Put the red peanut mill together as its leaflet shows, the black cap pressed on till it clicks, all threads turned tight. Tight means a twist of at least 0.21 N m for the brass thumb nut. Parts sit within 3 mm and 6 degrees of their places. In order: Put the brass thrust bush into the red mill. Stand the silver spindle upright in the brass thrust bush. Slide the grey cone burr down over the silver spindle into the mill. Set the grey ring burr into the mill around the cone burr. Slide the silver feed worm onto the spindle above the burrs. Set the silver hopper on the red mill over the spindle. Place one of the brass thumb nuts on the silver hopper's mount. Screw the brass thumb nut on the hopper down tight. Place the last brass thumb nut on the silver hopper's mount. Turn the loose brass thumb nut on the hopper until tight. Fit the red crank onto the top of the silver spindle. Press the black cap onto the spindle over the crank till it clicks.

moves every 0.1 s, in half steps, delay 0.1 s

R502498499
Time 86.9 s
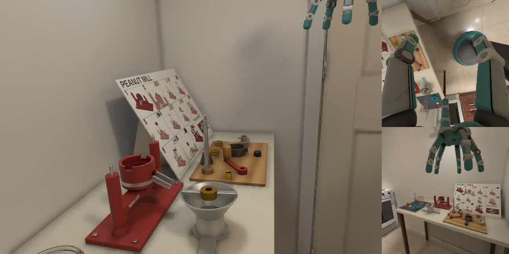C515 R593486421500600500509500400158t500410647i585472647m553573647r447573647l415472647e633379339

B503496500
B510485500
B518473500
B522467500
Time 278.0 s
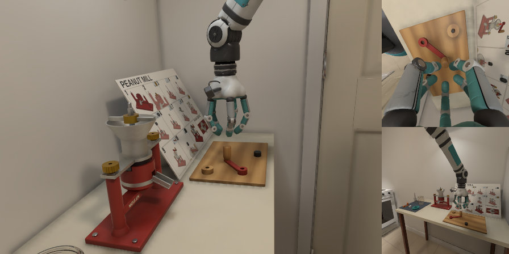C515 R520552432500600500491500600037t500473646i526492647m516521647r485521647l474492646e576419383

hold
hold
R503522497
R503546497
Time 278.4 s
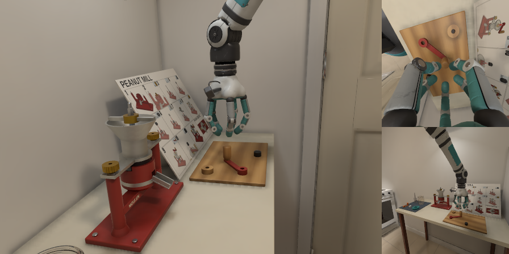C515 R520552432500600500491500600038t500473646i526492647m516522647r484522646l474492646e576419383

R503554497500502500500
R503550497
R503538497
R502524499501500502500
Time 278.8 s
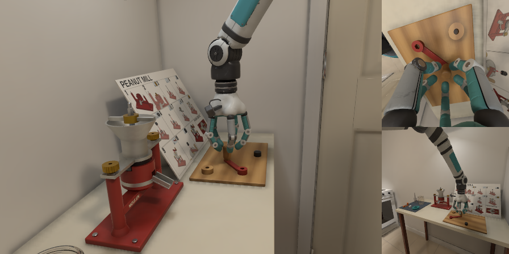C515 R521564432500600499492501600038t500473646i526492647m516522647r484522646l474492646e573426385

R503512497
hold
hold
hold
Rt500503500i496501500m498497500r502498500l503501500
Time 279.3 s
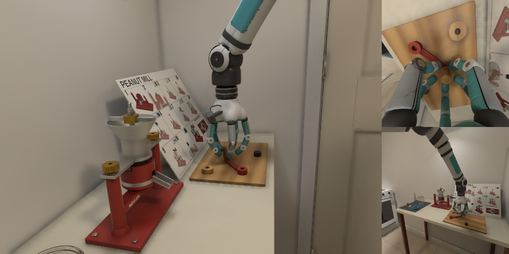C515 R521567432500600500492500600038t500473646i526492647m516522647r484522646l474492646e572429386

Rt500505500i495502500m497496500r503496500l504501500
Ri495502500m497496500l504501500
Rt500505500i494502500m497496500r503496500l504501500
Rt500505500i494502500m497496500r503496500l504501500
Rt500505500i494502500m497495500r503496500l504501500
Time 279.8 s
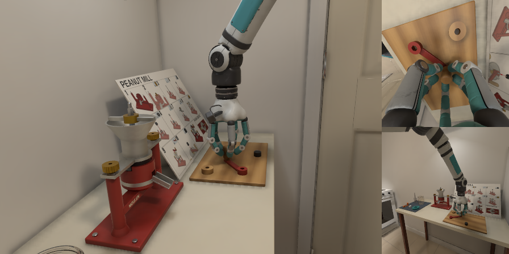C515 R521567432500600500492500600028t500478646i520493647m513518647r487518647l478493646e572428386

Rt500505500i499500499m497495500r503496500l505501500
Rt500505500i500500499m499499499r500499500l505501500
Rt500501500i497501499m498498499r501498499l501500500
Rt500511494i482506491m490486490r510487491l514505492
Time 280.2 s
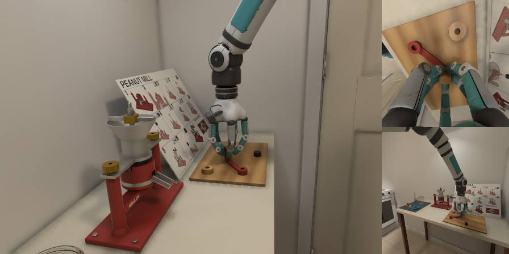C515 R521567431500600500492500600021t500483648i518494647m511515648r489516647l482494647e572428386

Rt500520486i470510480m482475479r518476480l526509481
Rt500526481i464512471m478469470r522470471l534511472
R502482499
R500452497i466511472
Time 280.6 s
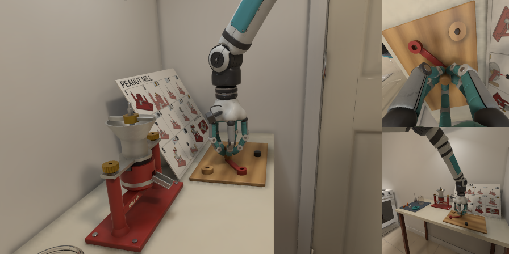C515 R521567431500600500492500600017t500485646i515495646m509514646r489514646l484495646e572429386

R493424492500504500500t500524483m479470472r522471472
R485408486500510500500
R474402480500516500500
R465404475500522500500
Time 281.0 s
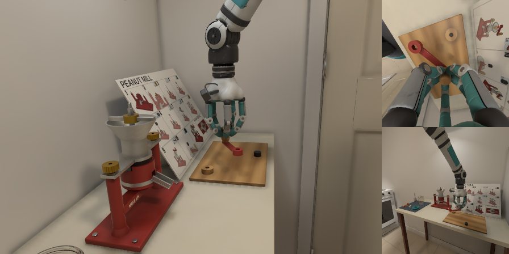C515 R518550430500600500497500600017t500485646i514495646m509514646r489514646l484495646e575419382

R458410467500524500500
R453414464500526500500
R447418461500528500500
R445424458500528500500
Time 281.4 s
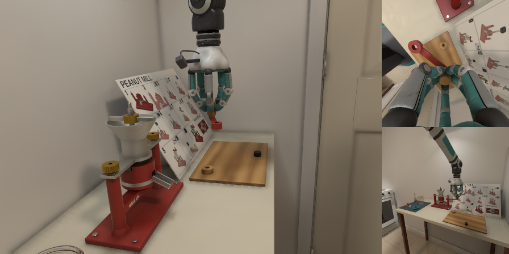C515 R508531423500600501516499599017t500485646i514495646m509514646r489514646l484495646e576410374

R441428453499528498500
R438432453498528501500
R434438451498526501500
R433442450500524500500
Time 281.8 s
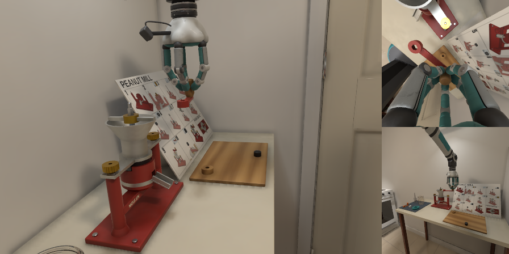C515 R494515413500600500537500593017t500485646i514495646m509514646r489514646l484495646e574408367

R431450448500520500500
R431460448498516501500m480469472r523471472l532512473
R442474458498510501500
R461490470
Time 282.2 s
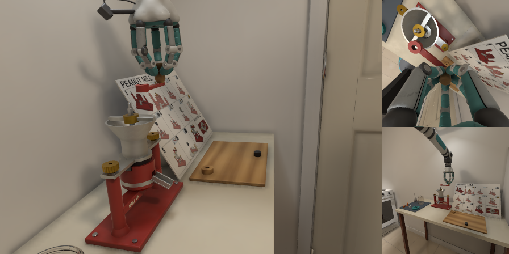C515 R478506401500600500550500587017t500485646i515495646m509514646r490514646l484495646e568411362

R480498483
R493498492
hold
hold
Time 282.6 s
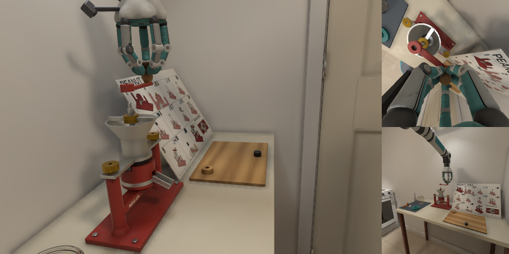C515 R474506398500600500551500586017t500485646i515495646m510514646r490514646l484495645e565415360

hold
hold
R504498502
hold
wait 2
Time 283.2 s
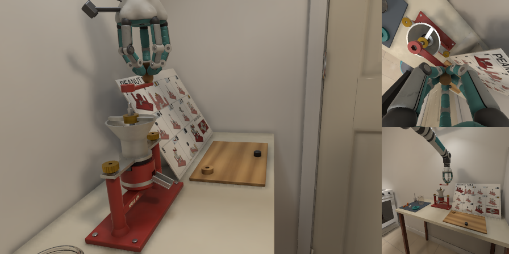C515 R474506399500600500550500586017t500485646i515495646m510514646r490514646l484495645e565415360

R502508499501496502500
R500520497503494503500
R500520497503496503500
R502514499
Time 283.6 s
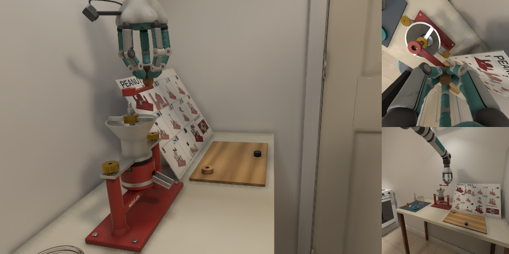C515 R474508399499600501548500587017t500485646i515495646m510514646r490514646l484495645e565415360

R504512499
R504512499
R503510500
R502510499
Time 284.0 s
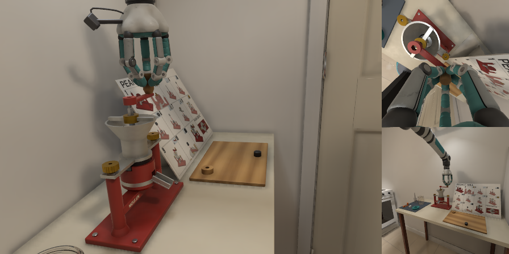C515 R474512398498600501548499588017t500485646i515495646m510514646r490514646l484495645e564415360

R502510499
R503510500
R503512500
R503510500
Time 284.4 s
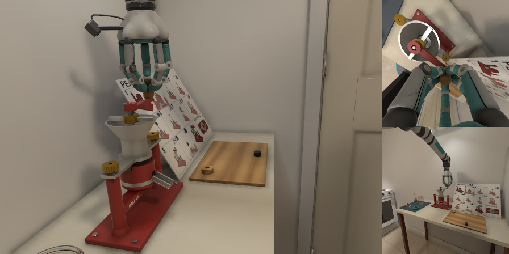C515 R474515398498600502548500588017t500485646i515495646m510514646r490514646l484495645e564416361

R503506497
hold
hold
R503496500i467512473
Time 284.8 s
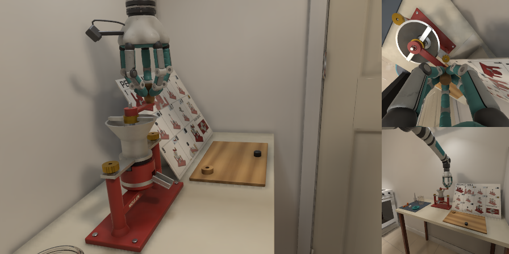C515 R474517398498600501548500588017t500485646i515495646m510514646r490514646l484495645e563417361

hold
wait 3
R502496499t500520487i472510480m483474479r519476479l527509480
Rt500508496i488504494m493489494r508490494l511504494
R503494500t500499500i499500500m500499500r500500501l500500501
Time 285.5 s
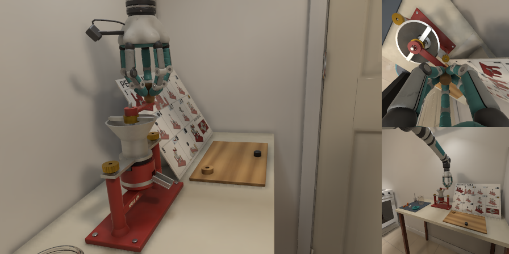C515 R474517398498600501548500588017t500485646i515495646m510514646r490514646l484495646e563417361

R503490500i500500499m500500499r500501500l499500500
R503472500t500500499i500500499m500500499r500500499
R506454500t500500499i500500499m500500499r500500499l500500499
R518450508t500499499i502500499m501502500r499502499l499500499
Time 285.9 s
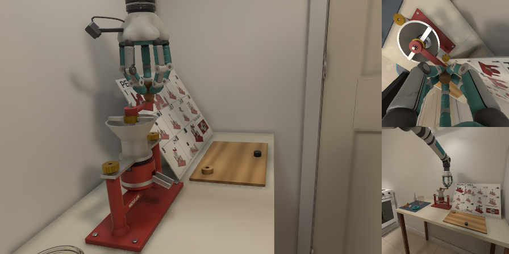C515 R474514398498600501548500588021t500481647i517494647m510515647r489516647l481494647e564416360

R534462518t500495499i507498499m504506500r496505499l495498499
R559490531500506500500t500494500i508498500m504505500r497505500l494498499
R576514542500510500500i505498500r498503500l496498500
R585530548500514500500i502499501r499501501l499499501
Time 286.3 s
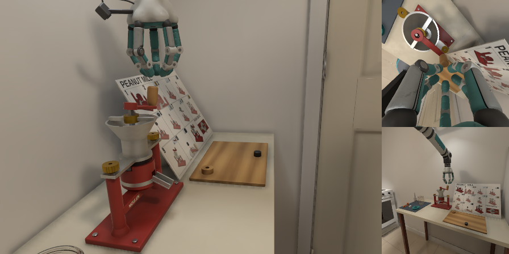C515 R481507403498600502549500587030t500477646i522493646m513519646r486519646l478493646e569409361

R583538547499516498500
R580544547499518498500
R579548545500520500500
R581548544500520500500
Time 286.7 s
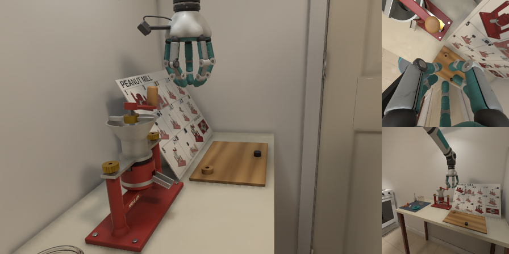C515 R499516413498600501559500580034t500475646i524492647m515520646r485520647l476492647e577404366

R579550542499520498500
R578554544499522498500
R575556544502522499500
R574556542502520499500
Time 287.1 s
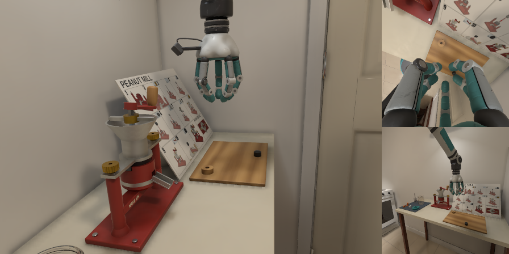C515 R516528423499600500572501570034t500475646i524492647m515520647r485520647l477492647e581404372

R572558540500518500500
R572562540500518500500
R571564539500516500500
R564566534502512499500
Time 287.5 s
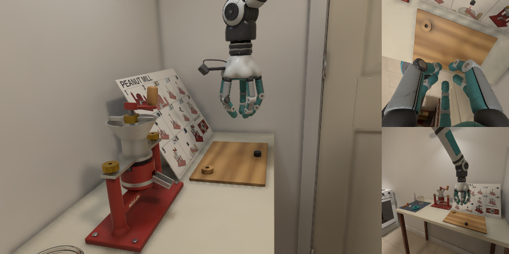C515 R532541433499600500581500558034t500475646i524492647m515520647r485520647l477492647e584408380

R553562528502508499500
R536548517500504500500
R518532508500502500500
R507514502
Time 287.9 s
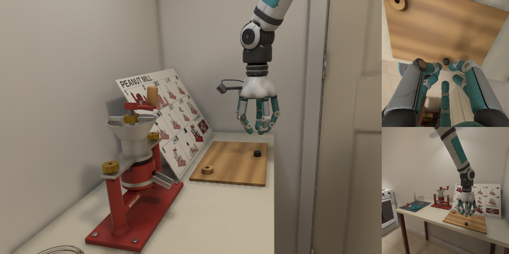C515 R544555440500600500585500553034t500475646i524492647m515520647r485520647l477492647e586415388

hold
hold
R502498499
R502502499
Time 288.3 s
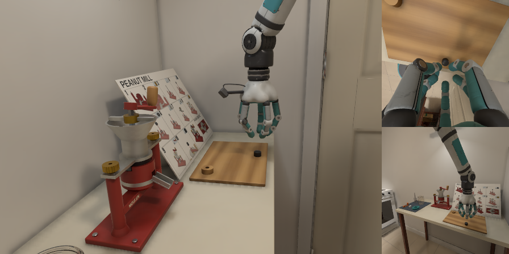C515 R544557440500600500585500552034t500475646i524492647m515520647r485520647l477492647e586416389

R502522499
R500544497
R502554496
R502550499
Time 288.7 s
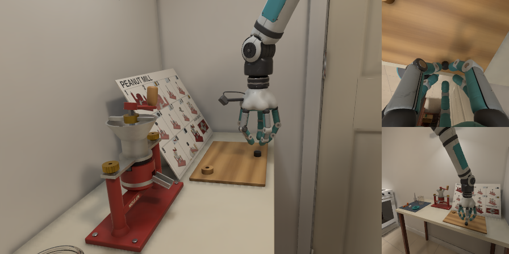C515 R544564440500600500585500552034t500475646i524492647m515520647r485520647l477492647e584420391

R502538499
R502526499
R503512497
hold
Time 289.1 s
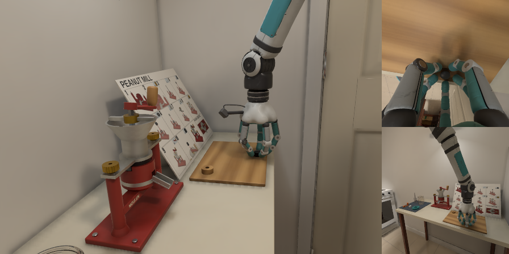C515 R544572440500600500585500552034t500475646i524492647m515520647r485520647l477492647e582426394

hold
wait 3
R500496497
hold
hold
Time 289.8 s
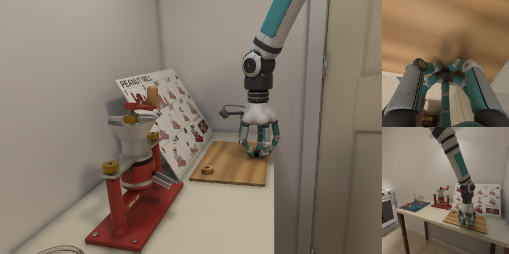C515 R544572440500600500585500552034t500475646i524492647m515520647r485520647l477492647e582427394

hold
Rt500503500i496501500m498497500r502497500l503501500
Rt500504500i495502500m497496500r503496500l504502500
Rt500504500i494502500r503496500l505502500
Rt500504501i494502500m497496500r503495500l505502500
Rt500504501i494502500m497496500r503495500l505501500
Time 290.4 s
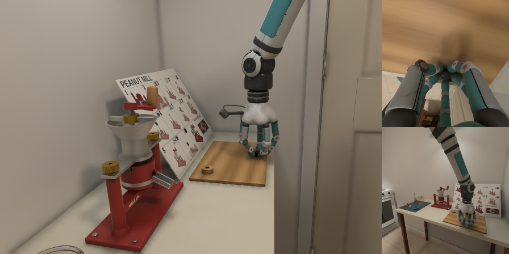C515 R544572440500600500585500552027t500478646i520494647m512517647r487517647l480494647e582426394

Rt500505500i494502500m497496500r504495500l505502500
Rt500506499i498501499m497496500r501499499l503501500
Rt500502499i496501498m499498499r502498498l502501499
Rt500511494i483506490m491487491r511486490l516505491
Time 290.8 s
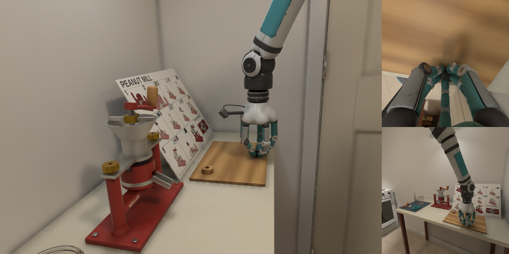C515 R544572440500600500585500552019t500482647i516495648m510514647r489514648l483494648e582426394

Rt500520487i470510479m483476479r519475479l529509479
Rt500526482i463512469m478470471r523469470l536511470
Rl535512470
R505486496m479472472r521469471
R508466493l534513471
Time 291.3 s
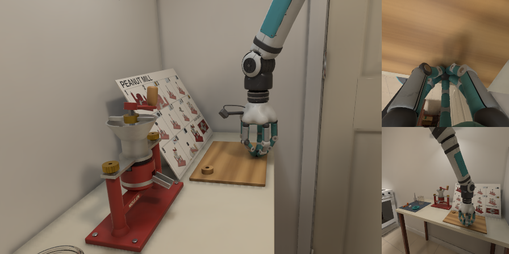C515 R544572440500600500585500552015t500485646i514495647m509512646r491513646l485494646e582427394

R504442480500498500500
R494424463500496500500
R478418447500494500500
R462422441500490500500
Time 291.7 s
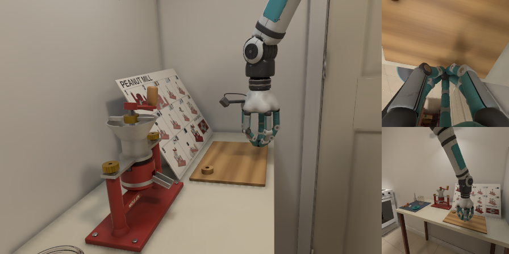C515 R544561436500600500584500554015t500485646i514496647m509512646r491513646l485495646e584417389

R450428440500488500500
R443432441499486498500
R442434439499484498500
R438436440500484500500
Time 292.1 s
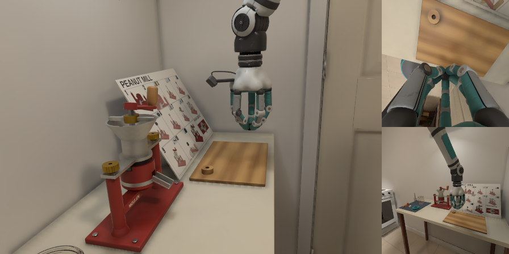C515 R533545423500600501579499561015t500485646i514496647m509512646r491513646l485495646e583406377

R436440439498482501500
R433442439498482501500
R430444441500482500500
R429446443500482500500
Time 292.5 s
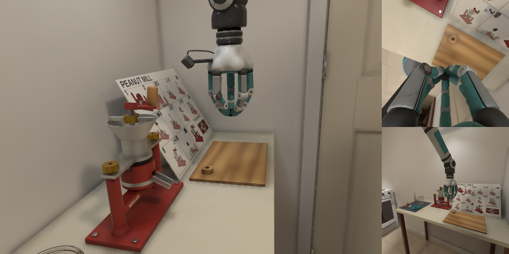C515 R521533411500600501571500570015t500485646i514496647m509512646r491513646l485495646e581401366

R429448443498482501500
R426450442498484501500
R425454444500484500500r520469471l534514470
R423458445500484500500
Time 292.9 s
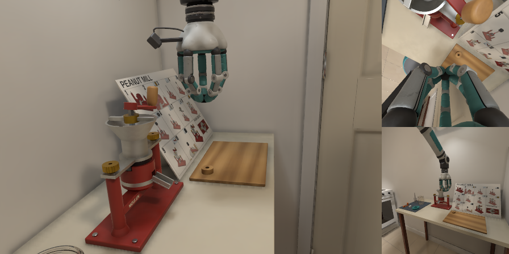C515 R504521398500600501561500579015t500485646i514496647m509512646r491513646l485495646e578400359

R420460445498486501500
R419462446498488501500
R417472453500490500500
R418486460500492500500
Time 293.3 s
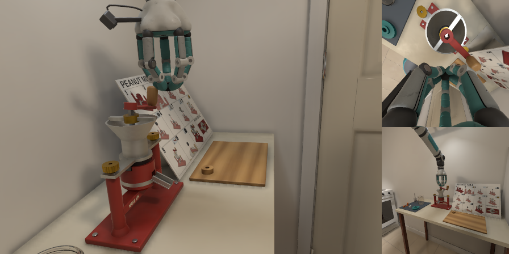C515 R484511384500600501551499586015t500485646i514496647m509512646r491513646l485495646e571404353

R434498473
R458504489498498501500
R480506499
hold
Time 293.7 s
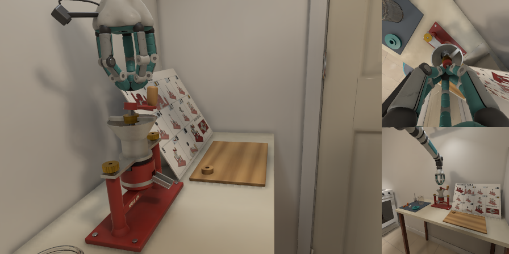C515 R469511378501600500547499588015t500485646i514496647m509512646r491513646l485495646e562414351

hold
hold
Rt500524483i465512470r519468471l534514470
hold
